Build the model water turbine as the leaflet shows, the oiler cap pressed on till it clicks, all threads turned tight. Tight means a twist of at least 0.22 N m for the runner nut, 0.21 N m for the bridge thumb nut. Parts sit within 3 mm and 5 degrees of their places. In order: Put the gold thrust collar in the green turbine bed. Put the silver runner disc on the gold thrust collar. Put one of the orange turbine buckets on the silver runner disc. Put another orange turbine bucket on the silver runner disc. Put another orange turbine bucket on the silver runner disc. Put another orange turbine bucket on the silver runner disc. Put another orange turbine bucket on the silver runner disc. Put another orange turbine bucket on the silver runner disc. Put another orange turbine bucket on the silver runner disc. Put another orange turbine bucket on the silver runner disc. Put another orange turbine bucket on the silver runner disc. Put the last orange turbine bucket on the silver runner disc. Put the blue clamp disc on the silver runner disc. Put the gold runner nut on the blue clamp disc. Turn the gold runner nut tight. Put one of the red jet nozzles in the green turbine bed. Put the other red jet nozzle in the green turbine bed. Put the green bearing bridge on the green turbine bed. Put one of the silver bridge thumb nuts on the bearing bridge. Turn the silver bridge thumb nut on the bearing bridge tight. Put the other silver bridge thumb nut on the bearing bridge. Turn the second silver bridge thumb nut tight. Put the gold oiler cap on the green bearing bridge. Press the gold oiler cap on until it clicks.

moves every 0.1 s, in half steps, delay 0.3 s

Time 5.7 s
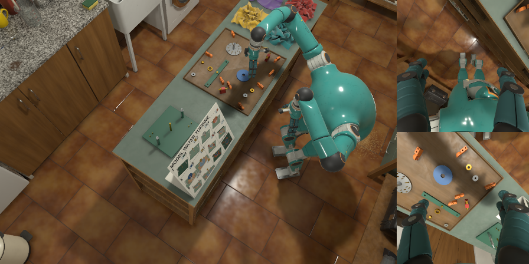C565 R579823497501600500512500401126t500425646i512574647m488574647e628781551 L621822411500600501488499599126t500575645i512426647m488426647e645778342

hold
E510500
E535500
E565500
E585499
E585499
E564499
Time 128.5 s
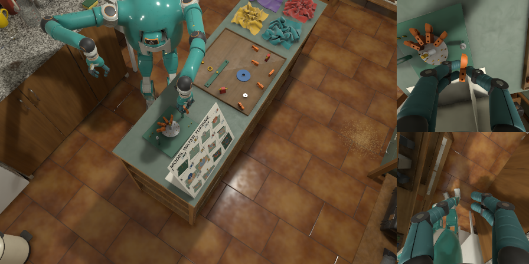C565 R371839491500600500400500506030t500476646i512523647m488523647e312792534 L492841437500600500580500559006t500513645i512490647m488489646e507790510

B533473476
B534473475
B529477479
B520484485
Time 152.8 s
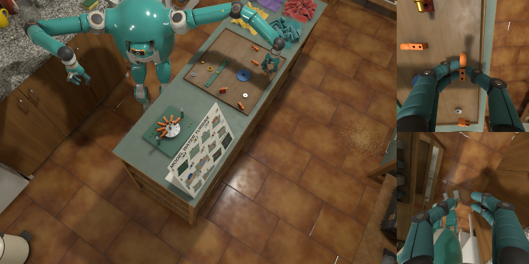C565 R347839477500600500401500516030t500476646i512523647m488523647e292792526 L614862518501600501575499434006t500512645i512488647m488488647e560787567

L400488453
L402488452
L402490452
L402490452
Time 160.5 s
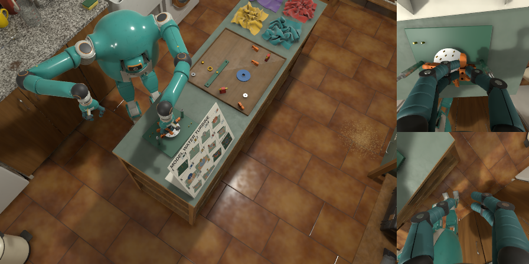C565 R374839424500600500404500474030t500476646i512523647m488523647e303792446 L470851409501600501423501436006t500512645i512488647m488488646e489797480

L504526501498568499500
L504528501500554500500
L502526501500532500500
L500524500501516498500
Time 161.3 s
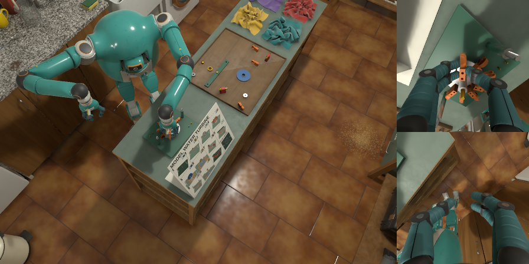C565 R374839424500600500404500474030t500476646i512523647m488523647e303792446 L471861409503600499400503506006t500512645i512488647m488488646e491803481

hold
L496504499500502500500
L494510498499502498500
L496514499
L498516499
L500518500
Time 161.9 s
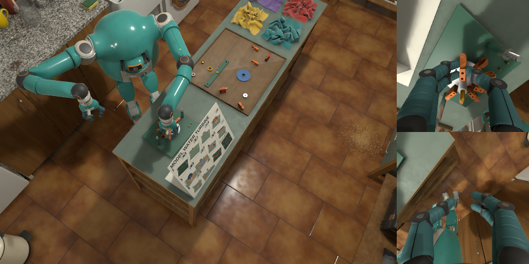C565 R374839424500600500404500474030t500476646i512523647m488523647e303792446 L470861409503600499400503506006t500512645i512488647m488488646e491803481

L500518500
L500512500
hold
hold
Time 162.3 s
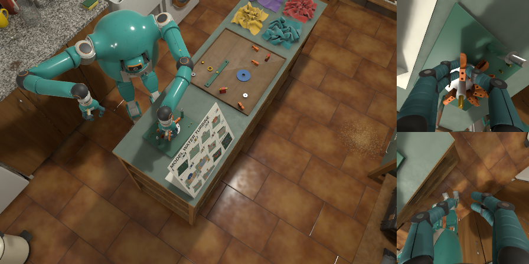C565 R374839424500600500404500474030t500476646i512523647m488523647e303792446 L470865409504600499400504506006t500512645i512488647m488488646e491805481

hold
hold
L500500500t500492497i500507497m500506498
Lt500499500i500501500m500501500
L500498500t500502500i500499500m500499500
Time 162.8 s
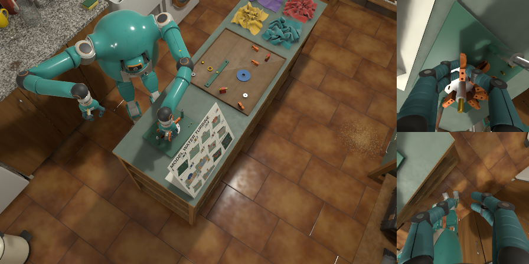C565 R374839424500600500404500474030t500476646i512523647m488523647e303792446 L470866409504600499400504506007t500512646i512488647m488488647e491805481

L500496500t500503500i500497500m500497500
L500486500t500503500i500497500m500497500
L500476500
L500482500i500498500
L500494500
hold
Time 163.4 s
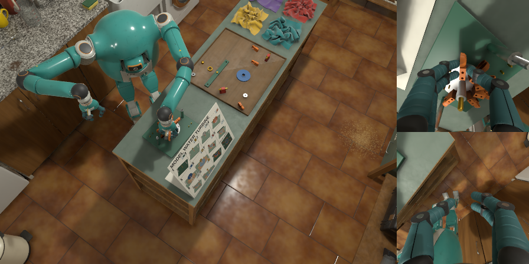C565 R374839424500600500404500474030t500476646i512523647m488523647e303792446 L470863409504600499400504506013t500516646i512485647m488485647e491804481

hold
L503476505t500507500i500493500m500493500
L509454511t500509500i500492500m500492500
L526440532500496500500
L547442557502492501500
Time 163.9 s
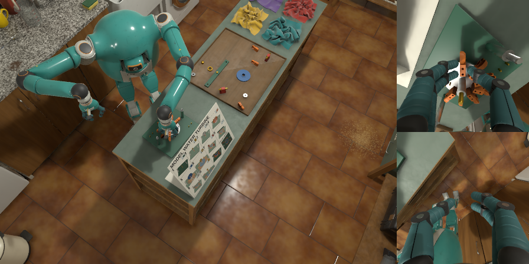C565 R374839424500600500404500474030t500476646i512523647m488523647e303792446 L470862409504600499400504506016t500517646i512484647m488484647e491802481

L563452572499490502500
L569468581499488502500
L570480586502488501500
L571486586502488501500
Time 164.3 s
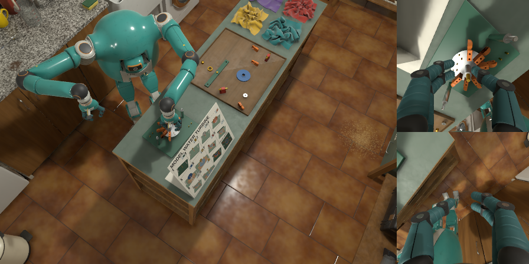C565 R374839424500600500404500474030t500476646i512523647m488523647e303792446 L477849418504600499400504502031t500525646i512476647m488477647e506795490

L571494586502488501500
L571496586502488501500
L571502586502488501500
L571508586502488501500e551494593
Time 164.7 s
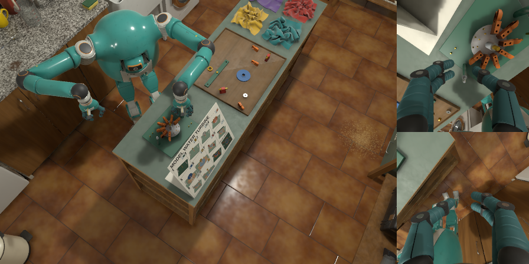C565 R374839424500600500404500474030t500476646i512523647m488523647e303792446 L492845436503600498400503493032t500525646i512476647m488476647e524793507

L571512586502488501500e543496593
L570512584502488501500e535494597
L570512584501488502500
L570512584501490502500
